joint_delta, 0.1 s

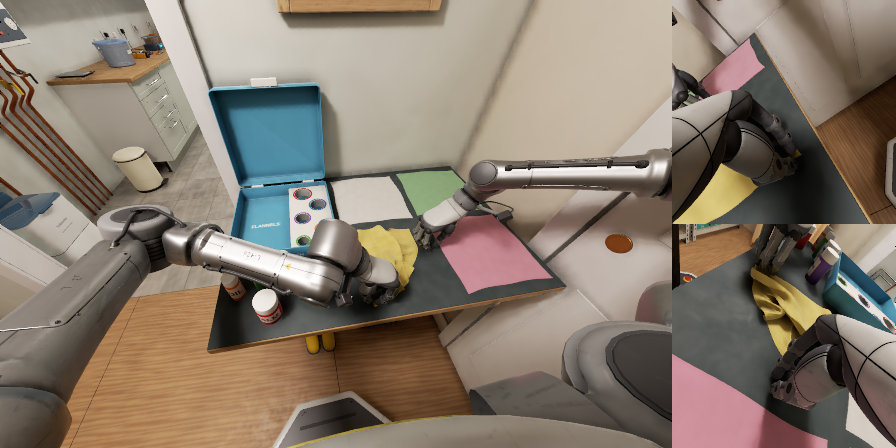R joints 65 91 -82 118 121 -48 -65, 484 -375 16, 0 -7 -100, 3 100 -7, 4, tips 17 40 135, 24 59 135, 6 61 135, -12 62 132. L joints 72 22 -85 128 51 -60 33, 359 -158 17, 1 6 -100, 3 100 6, 5, tips 17 -40 135, 25 -61 135, 6 -61 135, -12 -62 131. Torso joints 685. Base. Head -12 46. Camera 133 -18 535, 68 -14 -72, -20 -98 0

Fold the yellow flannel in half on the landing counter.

R500500499500498500501501t500500500i501502501m501501500r500500500 L497504497503498500499502t500500500i500498501m501498501r500500500 B500500500
